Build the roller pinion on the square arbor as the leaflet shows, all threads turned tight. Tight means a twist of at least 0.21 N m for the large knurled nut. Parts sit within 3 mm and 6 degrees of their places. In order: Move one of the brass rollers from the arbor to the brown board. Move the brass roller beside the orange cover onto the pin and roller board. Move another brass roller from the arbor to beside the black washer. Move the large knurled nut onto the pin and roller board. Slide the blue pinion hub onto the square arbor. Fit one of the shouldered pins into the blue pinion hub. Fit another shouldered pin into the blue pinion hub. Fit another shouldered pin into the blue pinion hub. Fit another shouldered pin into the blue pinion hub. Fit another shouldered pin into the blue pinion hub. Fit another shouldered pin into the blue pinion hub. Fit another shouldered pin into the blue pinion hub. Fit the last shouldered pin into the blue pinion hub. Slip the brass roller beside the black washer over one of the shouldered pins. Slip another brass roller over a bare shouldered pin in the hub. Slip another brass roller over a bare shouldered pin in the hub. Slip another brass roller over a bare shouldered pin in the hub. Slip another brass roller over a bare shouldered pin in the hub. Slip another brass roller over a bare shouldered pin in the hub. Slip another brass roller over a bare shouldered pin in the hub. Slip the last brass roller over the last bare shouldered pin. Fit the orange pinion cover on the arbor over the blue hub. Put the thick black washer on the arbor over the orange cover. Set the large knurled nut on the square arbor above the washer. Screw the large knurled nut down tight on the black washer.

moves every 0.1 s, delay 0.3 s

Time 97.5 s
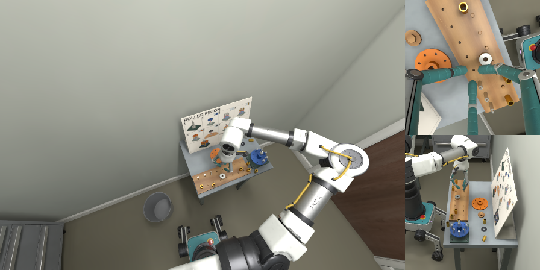C559 R523701322501600500442501418021t500483699i515509699m485509700e603611300

R492518496e496511509
R498509498e502509504
hold
hold
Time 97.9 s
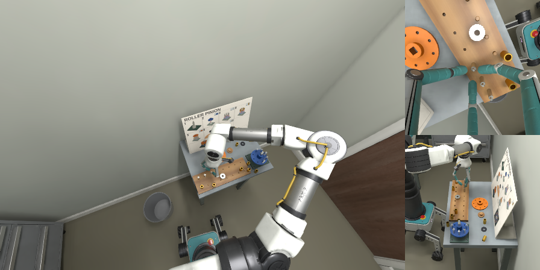C559 R512710319501600500438501422021t500483699i515509699m485509700e595611306

hold
R499506499
R499513499
R499518499
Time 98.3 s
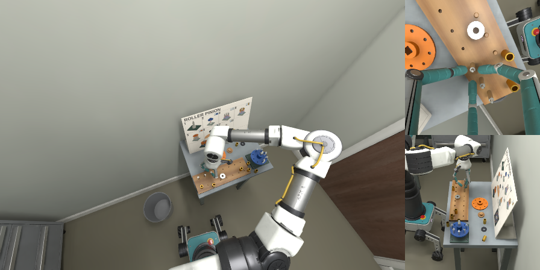C559 R511712319500600500438500422021t500483699i515509699m485509700e595611307

R500518499
R500512499
hold
hold
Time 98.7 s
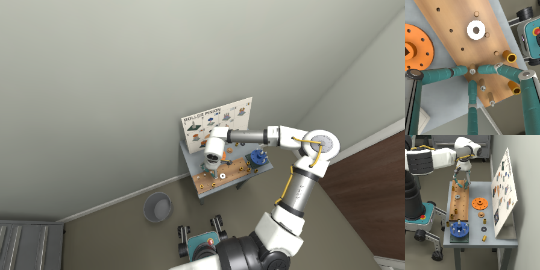C559 R511716319500600500438500422021t500483699i515509699m485509700e594613308

hold
hold
Rt500504500i497498500m504497500
hold
